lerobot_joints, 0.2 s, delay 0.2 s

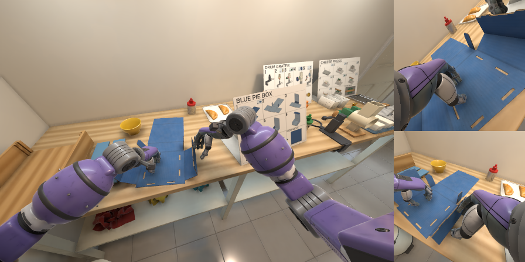R joints 46 29 -18 113 48 -87 35, 482 -113 99, -18 39 -90, 98 15 -13, 47, tips 15 16 124, 21 78 125, 4 78 125, -13 78 122. L joints 62 36 -57 105 32 -68 38, 512 79 17, 0 0 -100, -94 35 0, 34, tips 15 -25 123, 21 -75 125, 4 -74 124, -12 -76 121. Torso joints 471. Base. Camera 147 -21 508, 73 -18 -66, -24 -97 0
{"right_j1.pos": 46.5, "right_j2.pos": 29.1, "right_j3.pos": -18.4, "right_j4.pos": 113.0, "right_j5.pos": 47.6, "right_j6.pos": -87.4, "right_j7.pos": 34.9, "right_grip.pos": 49, "right_thumb_x.pos": 14.9, "right_thumb_y.pos": 15.6, "right_thumb_z.pos": 124.2, "right_index_x.pos": 21.2, "right_index_y.pos": 77.7, "right_index_z.pos": 125.1, "right_middle_x.pos": 4.1, "right_middle_y.pos": 78.1, "right_middle_z.pos": 125.1, "right_ring_x.pos": -12.5, "right_ring_y.pos": 78.1, "right_ring_z.pos": 121.8, "left_j1.pos": 62.2, "left_j2.pos": 35.6, "left_j3.pos": -57.5, "left_j4.pos": 105.1, "left_j5.pos": 31.5, "left_j6.pos": -68.0, "left_j7.pos": 37.6, "left_grip.pos": 36, "left_thumb_x.pos": 15.3, "left_thumb_y.pos": -25.0, "left_thumb_z.pos": 123.2, "left_index_x.pos": 20.9, "left_index_y.pos": -75.3, "left_index_z.pos": 124.6, "left_middle_x.pos": 3.5, "left_middle_y.pos": -73.6, "left_middle_z.pos": 124.5, "left_ring_x.pos": -12.4, "left_ring_y.pos": -75.5, "left_ring_z.pos": 121.3, "t1.pos": 470.6, "forward.pos": 0.0, "left.pos": 0.0, "turn_left.pos": 0.0}

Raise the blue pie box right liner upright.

{"right_j1.pos": 56.8, "right_j2.pos": 20.9, "right_j3.pos": -34.8, "right_j4.pos": 113.2, "right_j5.pos": 29.3, "right_j6.pos": -96.6, "right_j7.pos": 41.9, "right_grip.pos": 50, "right_thumb_x.pos": 15.4, "right_thumb_y.pos": 15.6, "right_thumb_z.pos": 123.9, "right_index_x.pos": 21.6, "right_index_y.pos": 80.4, "right_index_z.pos": 125.3, "right_middle_x.pos": 4.1, "right_middle_y.pos": 77.9, "right_middle_z.pos": 125.1, "right_ring_x.pos": -12.5, "right_ring_y.pos": 78.3, "right_ring_z.pos": 121.8, "left_j1.pos": 62.0, "left_j2.pos": 34.9, "left_j3.pos": -58.5, "left_j4.pos": 103.0, "left_j5.pos": 32.3, "left_j6.pos": -68.5, "left_j7.pos": 36.8, "left_grip.pos": 46, "left_thumb_x.pos": 15.2, "left_thumb_y.pos": -16.2, "left_thumb_z.pos": 124.5, "left_index_x.pos": 21.0, "left_index_y.pos": -74.8, "left_index_z.pos": 125.5, "left_middle_x.pos": 4.6, "left_middle_y.pos": -76.4, "left_middle_z.pos": 125.5, "left_ring_x.pos": -12.4, "left_ring_y.pos": -75.8, "left_ring_z.pos": 121.3, "t1.pos": 469.7, "forward.pos": -0.1, "left.pos": 0.1, "turn_left.pos": 0.0}
